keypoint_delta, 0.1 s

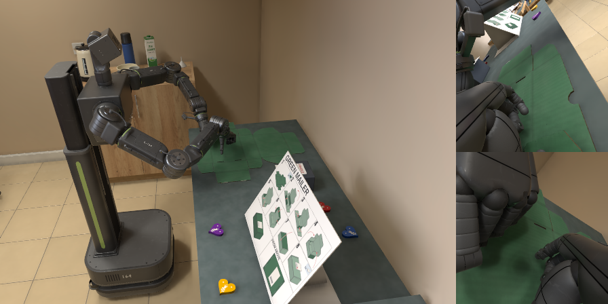R -35 892 1467, 0 100 -1, 39 1 92, 62, tips 13 -12 102, 13 90 103, 5 37 63, -9 34 55, -18 33 51. L -132 883 1491, 5 99 -9, -45 11 89, 31, tips 13 -9 91, 13 -69 92, 5 -37 63, -8 -33 56, -18 -33 50. Base. Camera 1662, -2 53 85, 100 3 0

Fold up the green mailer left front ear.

R500512499502501506499500498t501506501i501505497m500500500r500500501l500500500 L500494507498500503502499495t501500500m500500501r500500500l500500500 B500500500
